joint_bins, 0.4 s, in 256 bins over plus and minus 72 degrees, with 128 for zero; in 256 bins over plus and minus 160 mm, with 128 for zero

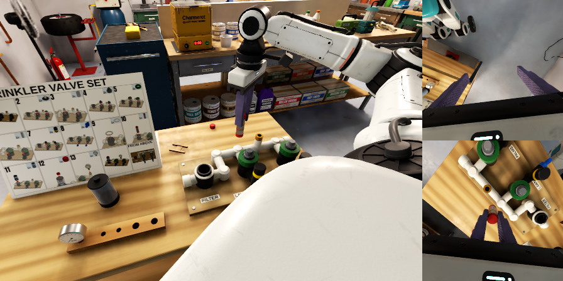R joints 58 90 -45 105 93 -101 10, 361 -494 145, 1 -1 -100, -10 100 -1, 24. L joints 2 123 19 95 126 -105 15, 345 440 339, 0 0 -100, 0 100 0, 128. Torso joints 373. Base. Head -50 42. Camera 124 -64 489, 48 -57 -67, -77 -64 0

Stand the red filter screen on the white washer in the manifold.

142 113 124 147 131 117 161 0 128 128 128 128 128 128 128 255 127 128 128 128 128 128
